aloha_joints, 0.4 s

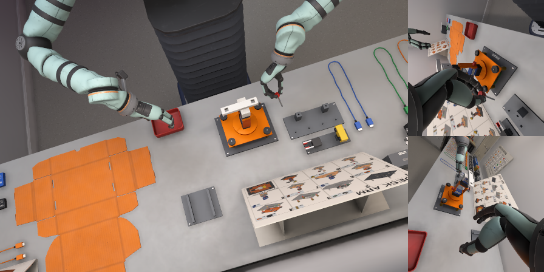R joints 30 59 -34 111 94 -71 4, 426 -207 242, 0 0 -100, 54 84 0, 60, tips 12 3 105, 20 75 105, 5 75 106. L joints 54 61 -86 116 40 -40 8, 413 163 153, 49 20 -85, -11 98 17, 6, tips 13 -29 105, 21 -49 105, 5 -46 105. Torso joints 388. Base. Camera 854 -46 1124, -36 -5 -93, 26 95 -15
[0.939, 1.062, -1.503, 2.017, 0.690, -0.704, 0.136, 0.07, 0.013, -0.029, 0.105, 0.021, -0.049, 0.105, 0.005, -0.046, 0.105, 0.521, 1.031, -0.595, 1.942, 1.638, -1.231, 0.077, 0.74, 0.012, 0.003, 0.105, 0.020, 0.075, 0.105, 0.005, 0.075, 0.106, 0.388, 0.000, 0.000, 0.000]

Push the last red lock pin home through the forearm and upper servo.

[0.763, 0.886, -1.505, 2.211, 0.203, -1.196, 0.164, 0.00, 0.013, -0.038, 0.102, 0.020, -0.045, 0.104, 0.005, -0.041, 0.103, 0.523, 1.031, -0.595, 1.941, 1.639, -1.232, 0.078, 0.75, 0.012, 0.003, 0.105, 0.020, 0.075, 0.105, 0.005, 0.076, 0.106, 0.387, 0.000, 0.000, 0.000]
